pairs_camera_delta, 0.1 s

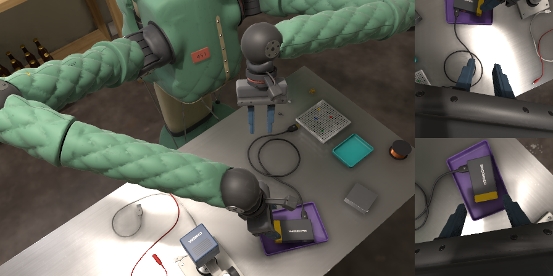R 161 203 853, 48 47 74, 2 84 -55, 64. L 131 -26 856, 7 83 55, -100 5 6, 32. Camera 931, -9 -55 -83

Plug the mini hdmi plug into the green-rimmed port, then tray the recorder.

R: position x=-11 y=-17 z=-26 rotation rx=+0.1 ry=-0.1 rz=+0.0 | L: position x=+0 y=+1 z=+0
